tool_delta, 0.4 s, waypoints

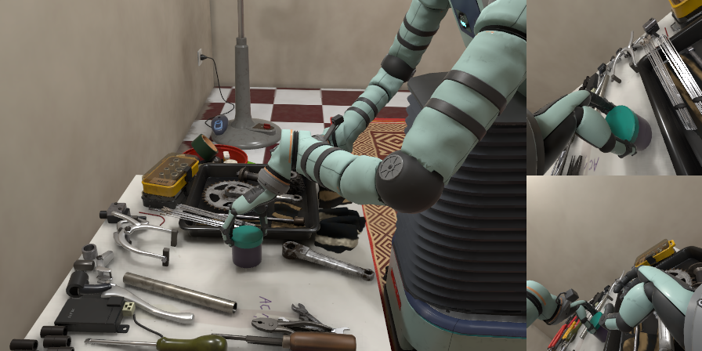R 54 473 973, -25 0 -97, -97 0 25, 12, tips 14 22 90, 15 57 91, 6 36 62. L -35 552 794, 0 100 -1, 92 0 38, 62, tips 13 -3 105, 18 -79 107, 3 -75 105. Camera 969, 0 46 89, 100 0 0

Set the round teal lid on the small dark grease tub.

R500500500500500500501t501501500i500500500m500500499 L500501500503501499485t500486501i499502501m500507499
